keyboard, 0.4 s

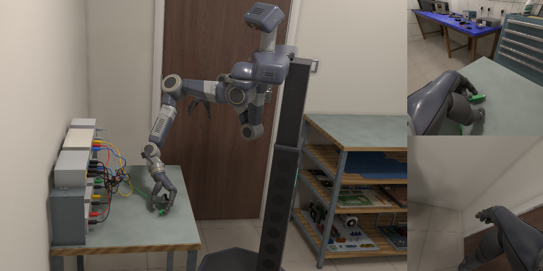R 33 700 2129, 0 100 0, -95 0 30, 96, tips 15 -12 123, 21 106 124, 4 106 125, -13 107 122, -28 104 102. L -101 813 1331, -22 76 -61, -94 0 34, 18, tips 15 -24 125, 16 -70 126, 6 -43 74, -10 -40 66, -22 -39 60. Base. Camera 834, 3 36 93, 100 -8 0

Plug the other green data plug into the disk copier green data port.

L> a11 r1 w4 x1
